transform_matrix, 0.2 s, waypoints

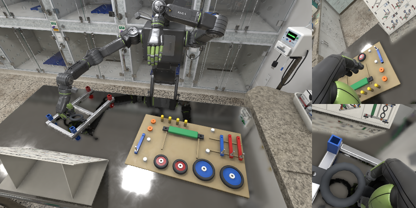R 625 -464 23, -9 23 -97, 88 -44 -19, 0, tips 15 41 122, 24 54 125, 6 51 122, -10 43 55, -22 42 51. L 426 -19 336, 0 0 -100, -100 0 0, 96, tips 15 12 123, 21 -106 124, 4 -106 125, -13 -107 122, -28 -104 102. Base. Camera 1170 110 725, -72 -10 -69, -15 99 1
right matrix: 0.470 0.878 -0.091 0.625 0.867 -0.440 0.232 -0.464 0.163 -0.188 -0.969 0.023; gripper: 0.000; thumb: 0.015 0.041 0.122; index: 0.024 0.054 0.125; middle: 0.006 0.051 0.122; ring: -0.010 0.043 0.055; little: -0.022 0.042 0.051
left matrix: 0.001 -1.000 -0.002 0.426 -1.000 -0.001 0.001 -0.019 -0.001 0.002 -1.000 0.336; gripper: 0.096; thumb: 0.015 0.012 0.123; index: 0.021 -0.106 0.124; middle: 0.004 -0.106 0.125; ring: -0.013 -0.107 0.122; little: -0.028 -0.104 0.102
base: 0.000 0.000 0.000

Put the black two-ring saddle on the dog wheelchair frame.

right matrix: 0.476 0.875 -0.087 0.624 0.863 -0.446 0.237 -0.464 0.169 -0.188 -0.968 0.032; thumb: 0.021 0.053 0.118; index: 0.021 0.044 0.120; middle: 0.005 0.047 0.120; ring: -0.010 0.043 0.056
left matrix: 0.001 -1.000 -0.001 0.426 -1.000 -0.001 0.000 -0.019 0.000 0.001 -1.000 0.337
